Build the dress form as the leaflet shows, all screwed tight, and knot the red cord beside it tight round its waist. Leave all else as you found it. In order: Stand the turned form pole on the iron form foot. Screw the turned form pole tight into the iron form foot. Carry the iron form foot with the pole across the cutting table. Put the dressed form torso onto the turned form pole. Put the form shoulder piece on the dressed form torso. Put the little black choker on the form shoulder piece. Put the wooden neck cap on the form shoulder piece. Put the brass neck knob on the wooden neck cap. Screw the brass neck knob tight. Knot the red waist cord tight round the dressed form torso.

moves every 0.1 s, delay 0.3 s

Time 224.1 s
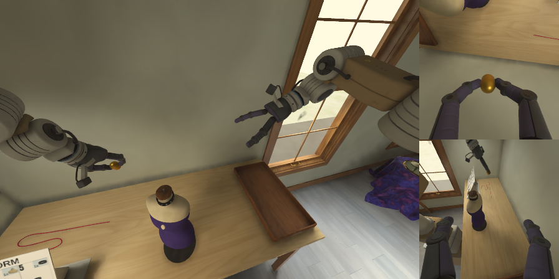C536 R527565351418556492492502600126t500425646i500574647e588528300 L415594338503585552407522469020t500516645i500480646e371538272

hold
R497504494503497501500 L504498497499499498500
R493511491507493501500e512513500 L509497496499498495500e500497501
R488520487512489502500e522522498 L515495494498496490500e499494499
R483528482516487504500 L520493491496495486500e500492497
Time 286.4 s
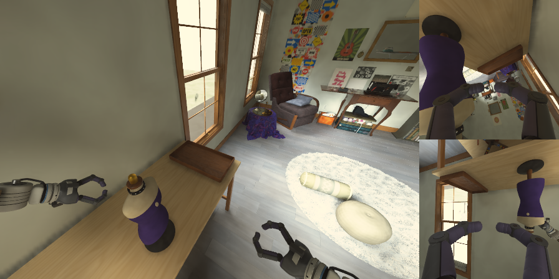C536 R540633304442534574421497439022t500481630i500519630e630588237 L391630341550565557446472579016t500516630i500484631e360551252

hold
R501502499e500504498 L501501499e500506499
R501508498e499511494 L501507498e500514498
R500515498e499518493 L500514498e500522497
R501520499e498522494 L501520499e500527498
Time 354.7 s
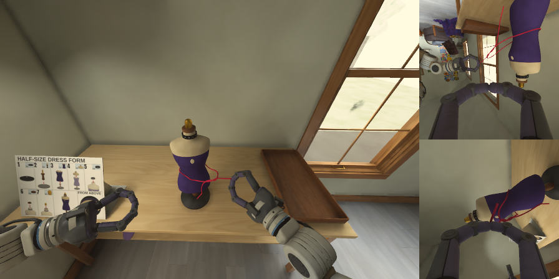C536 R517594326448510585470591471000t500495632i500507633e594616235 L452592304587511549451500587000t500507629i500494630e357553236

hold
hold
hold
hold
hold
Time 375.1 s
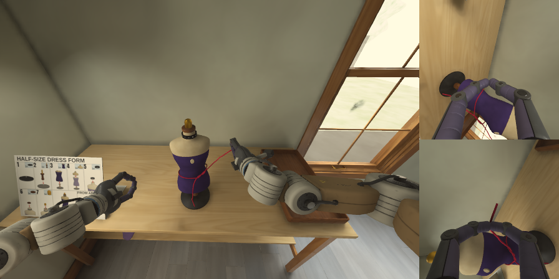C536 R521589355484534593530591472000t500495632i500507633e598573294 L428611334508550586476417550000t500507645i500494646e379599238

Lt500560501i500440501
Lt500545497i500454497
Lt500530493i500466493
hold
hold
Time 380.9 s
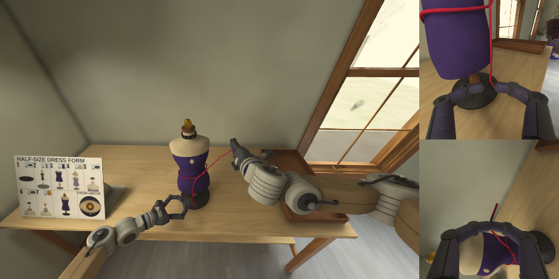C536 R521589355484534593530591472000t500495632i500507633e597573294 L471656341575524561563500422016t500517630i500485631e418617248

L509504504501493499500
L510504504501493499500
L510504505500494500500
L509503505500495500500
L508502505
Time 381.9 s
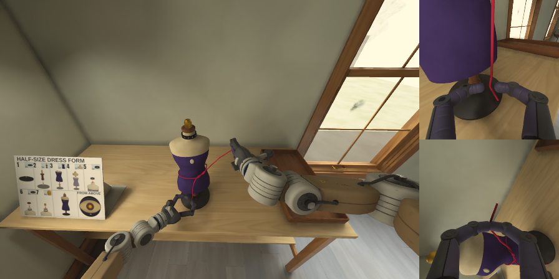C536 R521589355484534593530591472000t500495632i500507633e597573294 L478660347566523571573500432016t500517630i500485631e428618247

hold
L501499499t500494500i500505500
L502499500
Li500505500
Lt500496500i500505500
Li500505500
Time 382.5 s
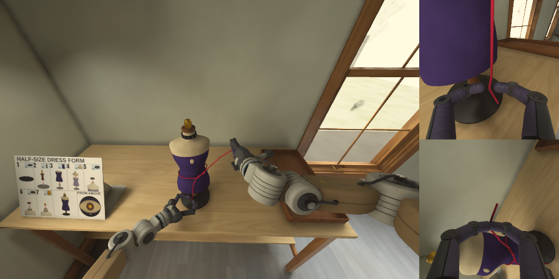C536 R521589355484534593530591472000t500495632i500507633e597573294 L479660348566523571573500432012t500514630i500486631e429618248

Lt500497500i500505500
Lt500496500i500506500
Li500506499
Lt500495500i500507499
Lt500496497i500508495
Lt500488491i500519486
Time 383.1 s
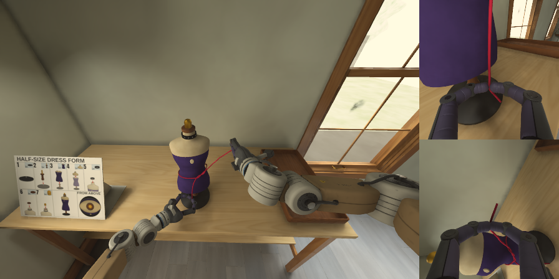C536 R521589355484534593530591472000t500495632i500507633e597573294 L479660348566523571573500432000t500509631i500492632e429618249

Lt500482485i500528476
Lt500481484i500529474
Lt500482486i500527476
Li500527477
hold
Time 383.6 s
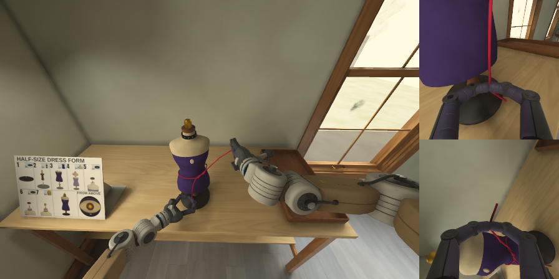C536 R521589355484534593530591472000t500495632i500507633e597573294 L479660348566523571573500432000t500506629i500496631e429618249

hold
hold
R500499498500500499500 L498497497501500501500
R500499498500500498500 L495496495502500501500
R499499498500500496500 L492495492503499502500
R499500498499499495500 L489494490503498504500
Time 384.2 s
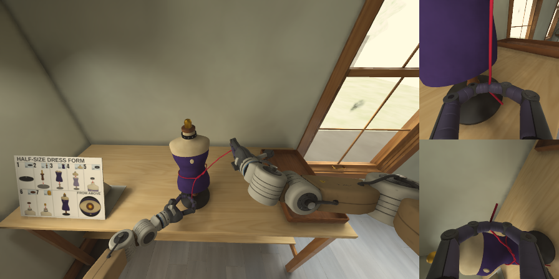C536 R521589355484534593530591472000t500495632i500507633e597573294 L479660348566523572573500432000t500506629i500496630e429618249

R500500498499499495500 L486493487504498505500
R500500498499499495500 L484492487505497506500
R500499498499499495500 L484490489505497508500
R500500497499500495500 L484489492506497509500
R500501497499500496500 L484488495507496510500
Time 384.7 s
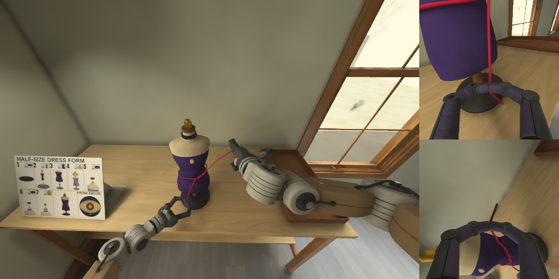C536 R521589355486537592538588471000t500495632i500507633e596577293 L473658343562523575575509434000t500506629i500496630e427619241

R501501498499499496500 L484487497507496510500e502500486
R501502497499499496500 L484486498507497511500e502500488
R501502497498499496500 L484485498507497512500
R501501497498499497500 L484485498507496512500
R501502497498500497500 L485485498507496513500
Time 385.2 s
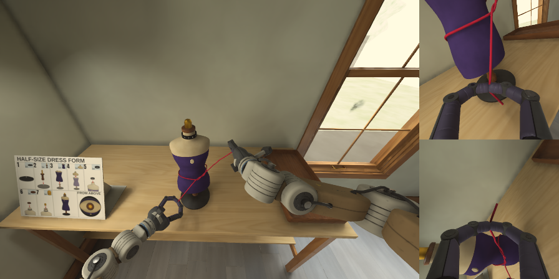C536 R521590354488540591546583469000t500495632i500507633e594581292 L464652340553525581575530442000t500506629i500496630e427620230

R501502497 L486484498507496513500
R502503497498500500500 L487483499507496513500
R503504497497500501500 L488482499507497513500
R502505496497501501500 L489481499507497513500
R502504497498501502500 L489481499506497514500
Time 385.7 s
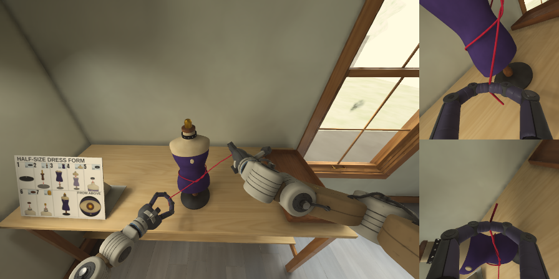C536 R522592353489544589550580467000t500495632i500507633e592585290 L455644340541526588568555452000t500506629i500496630e427620223

R503504497498501502500 L490481500506497514500
R503504497497501502500 L490481499506497513500
R502505497497501502500 L490481499505497513500
R503505497497501503500 L490480499505497514500
R503505497497502504500 L491480500505497514500
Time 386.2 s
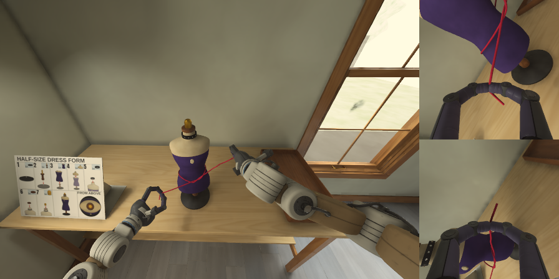C536 R523596352489548587547579462000t500495632i500507633e592590287 L449634340529525592553576463000t500506629i500496630e427619219

R502505497497502504500 L492480500505498513500
R502506497497502505500 L493480499505498512500
R502506497497502507500 L493479499504498512500
R503506498496502508500 L494478500504498512500
R503506498496502508500 L495478500504499512500
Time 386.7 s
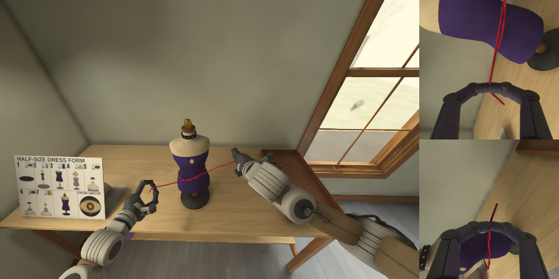C536 R525599351488553584541580455000t500495632i500507633e590596283 L443624341519522596533590473000t500506629i500496630e429619217

R502506498497503507500 L495479500504499511500
R502506498498503507500 L495480500504499511500
R503505498498503506500 L496482500503499509500
R502503498499502504500 L497486500503499507500
R501501499499501502500 L498491499502499504500
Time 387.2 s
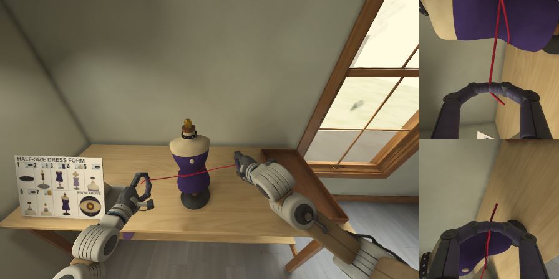C536 R526604350483557580527581448000t500495632i500507633e586604275 L440613341511519598512597480000t500506629i500496630e430619218

L499495499501500502500
hold
hold
hold
hold
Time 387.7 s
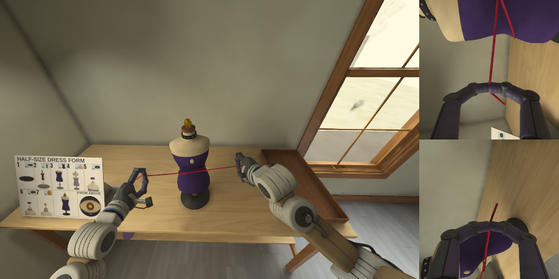C536 R527605350482558579521581446000t500495632i500507633e583607271 L438608341509517598503599483000t500506629i500496630e431619219

hold
R499498498
hold
hold
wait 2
R501499499500500501500
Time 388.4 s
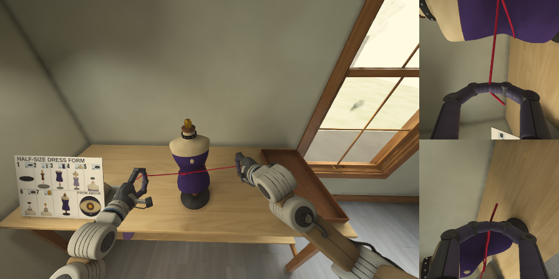C536 R526605350482558579522581446000t500495632i500507633e584607271 L438608341509517598503599483000t500506629i500496630e431619219

R503498499e496506492 L501498499
R506498499501501500500e500504493 L503498499
R508498499502501500500e504502495 L505498499
R510499499501501501500 L506499500500501500500
R511498499501502501500 L506498500
R510498499 L505498499500501500500
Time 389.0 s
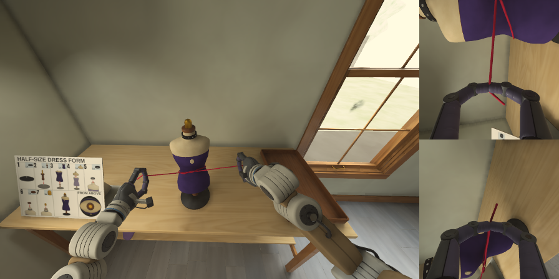C536 R528605350483557580521582446000t500495632i500507633e584608269 L439608341509516598503599483000t500506629i500496630e432619219

R511498500501501500500 L505498499
R511499500502502501500 L505499499500501501500
R511499500 L505499499
R511499500501502500500 L506498499500501500500
R511499500501502500500 L505498499
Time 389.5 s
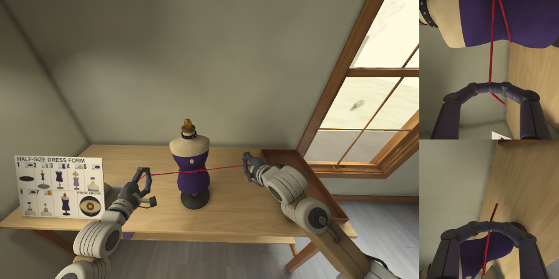C536 R534605351484556582518583447000t500495632i500507633e585610266 L442607342510517598502599483000t500506629i500496630e434619220

R511498500501502500500 L505498500500501500500
R509499500 L504499500
R506499500501501500500 L503499499500501500500
R503499499
R503498499 L501498499
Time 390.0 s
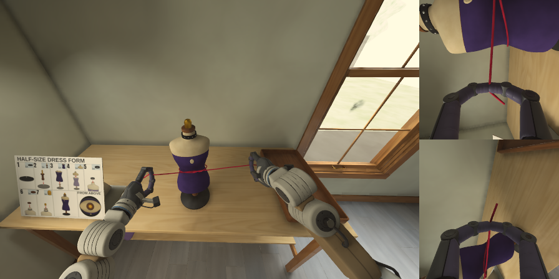C536 R540605351486554583516584448000t500495632i500507633e588611263 L445607342512517598502599483000t500506629i500496630e435619220

hold
hold
R499499499
hold
hold
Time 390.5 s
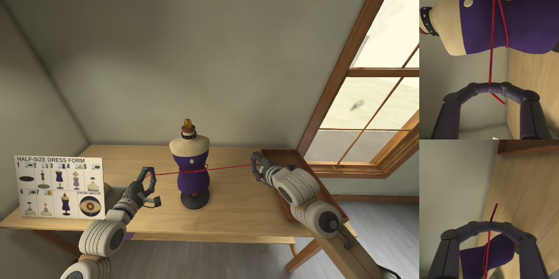C536 R542605351487553584515584449000t500495632i500507633e588612261 L446607342513517598502598483000t500506629i500496630e436619220

R499499499 L498499499
R499500500500500501500 L496499499
R498500501 L493500500500499501500
R496501501 L490500500
R497501501499500500500 L489500501501499500500
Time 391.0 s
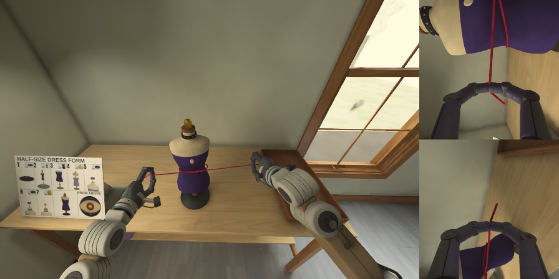C536 R541605352487553584515584449000t500495632i500507633e588611262 L445607342513517598502598483000t500506629i500496630e435619220

R497502502 L488500501501498500500
R496502502499500501500 L487500501500497501500
R496502502e497499502 L488501501
R496503501e499499503 L489501502500498501500
R497503502499500500500e497500503 L489502502500497501500
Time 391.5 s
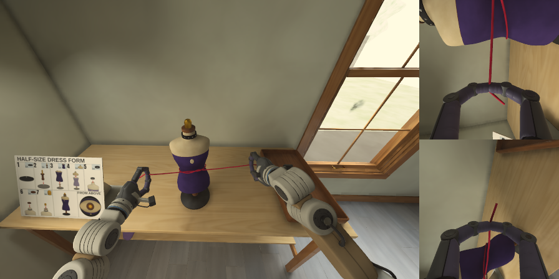C536 R540607353486554583515584447000t500495632i500507633e586612262 L440608343510517598501599483000t500506629i500496630e432619221

R497504502498500501500e496500502 L490504502
R499506503e497500501 L492505502500498500500
R499509503499500501500e497501500 L494507502499498500500
R498510503498500501500e497501500 L496509502499498500500
R499510504e497500500 L497509502499498501500
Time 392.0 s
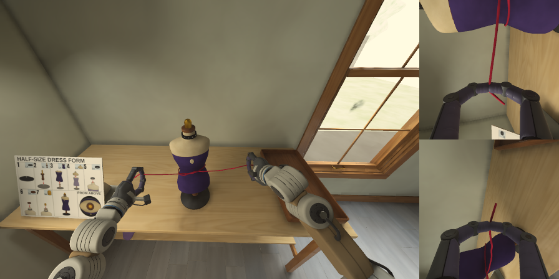C536 R538609355486556582513583446000t500495632i500507633e585611263 L434610345506517598500599483000t500506629i500496630e430620222

R499510504499501500500 L496509502499498501500
R499511503498501501500 L496509502499498500500
R500510503498501501500 L497509502499498500500
R500510502498501501500 L497509502499498500500
R501510503 L497509502499498500500
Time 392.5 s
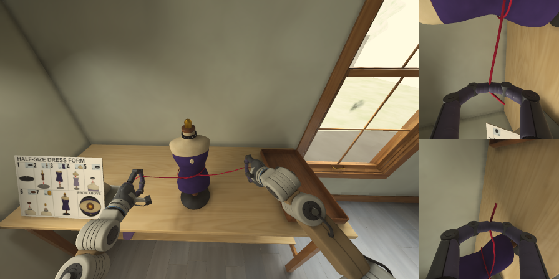C536 R538615358486558580512581443000t500495632i500507633e585611264 L431616346502519598500598481000t500506629i500496630e431620222

R500510502498501500500 L497508501499498500500
R500508502 L498508501499498500500
R499505501 L498505500
R500503500499500500500 L499503500
hold
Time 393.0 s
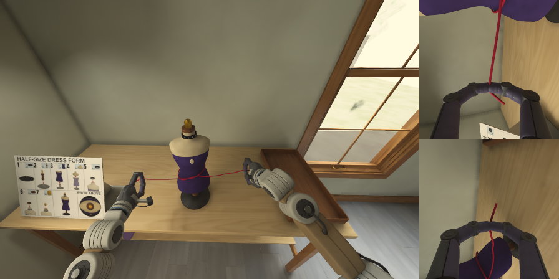C536 R538622359487561578510579440000t500496632i500507633e584611264 L430621348498521598501598479000t500506629i500496630e432620223

hold
hold
R501498499 L499498499
R503497499 L499497498
R505497499 L499496498
R505497499 L499496499
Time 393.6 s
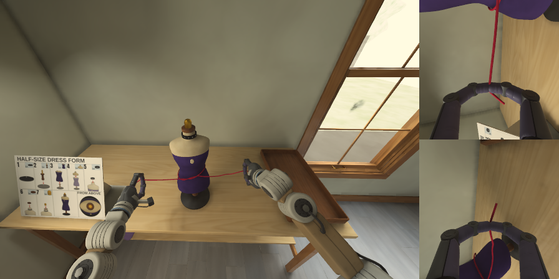C536 R538624360487562577510579439000t500496632i500507633e584611264 L429623348498521598501598479000t500506629i500496630e433620223

R505496499 L499496499
R505496500 L498496499
R505496500 L498497498
R505497499 L499496498
R505497499 L499496498
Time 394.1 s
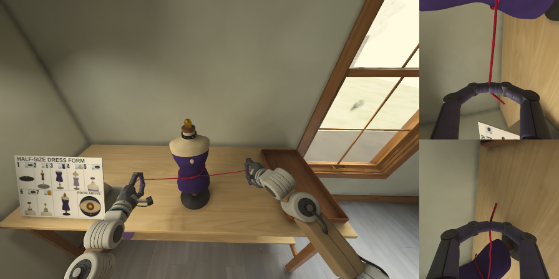C536 R540623360487562577510579439000t500496632i500507633e583612263 L429622348498521598501598479000t500506629i500496630e432620223

R505496499 L499496499
R505496499e501499501 L499496499
R505496500 L499496499
R506496500 L499497498
hold
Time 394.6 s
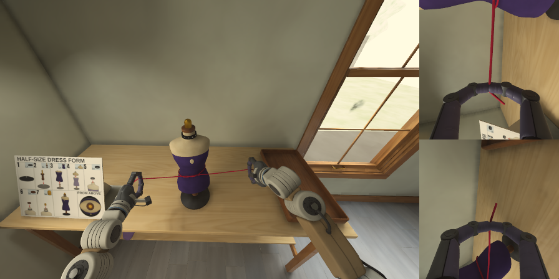C536 R543621360487562577510579439000t500496632i500507633e581613262 L428621348498521598501598479000t500506629i500496630e432620223

L500498499
hold
hold
hold
R502499499 L499499499
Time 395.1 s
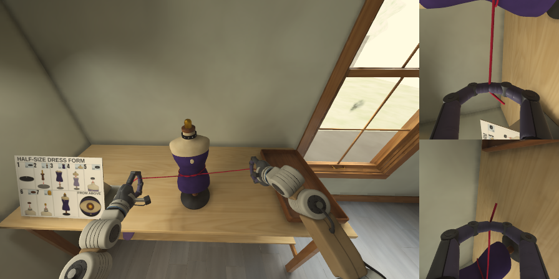C536 R545621360487562577510579439000t500496632i500507633e581613261 L427620348498521598501598479000t500506629i500496630e431620223

R503499499 L498500499
R504500500 L498500498
R505500500 L498500498
R500498499 L500498499
hold
hold
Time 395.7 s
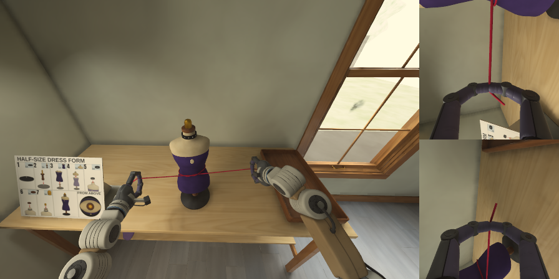C536 R546621361486562577510579439000t500495632i500507633e581613261 L427620348498521598501598479000t500506629i500496630e431620223

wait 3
R501500499 L499499498
R502501499 L498500498
R503501499 L497501499
R504501499 L497501499
hold
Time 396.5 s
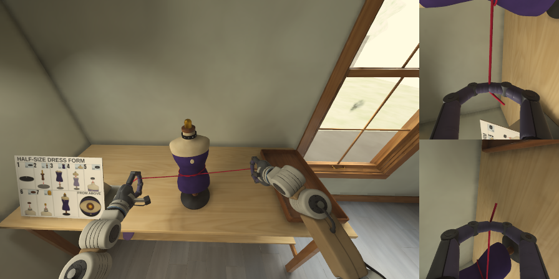C536 R546621361487562577510579439000t500495632i500507633e581613261 L427620347498521598501598479000t500506629i500496630e431620223

hold
hold
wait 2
R502500499500501501500 L498500498
R502501499 L499501498
R500503499500501501500 L500502498499500499500
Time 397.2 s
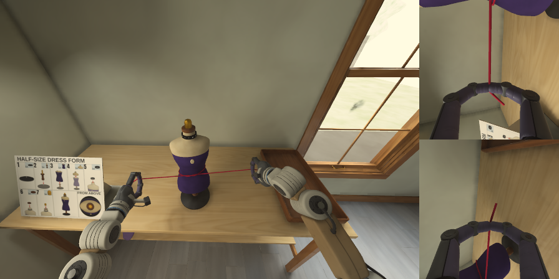C536 R546622361486562577510579439000t500495632i500507633e582613261 L427621348498521598501598479000t500506629i500496630e431620223

R498505498500501502500 L501504498499501498500
R497507497501501503500 L503507498499502497500
R495508497501501503500 L505509498498502496500
R493512496500502504500 L506512498497502494500
R492516494499502506500 L507515497497502493500
